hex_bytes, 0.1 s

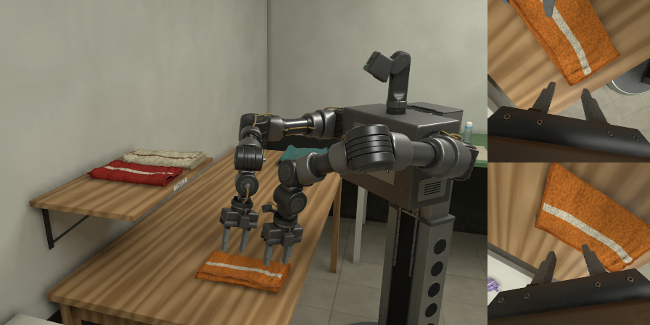R -44 658 1173, -21 96 -17, 90 26 36, 50. L 84 659 1093, -18 98 7, 92 14 37, 50. Base. Camera 765, -1 31 95, 100 2 0

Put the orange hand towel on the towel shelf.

7EB8997D47E38018B98AE8118008017CA8368CC8AF800800800
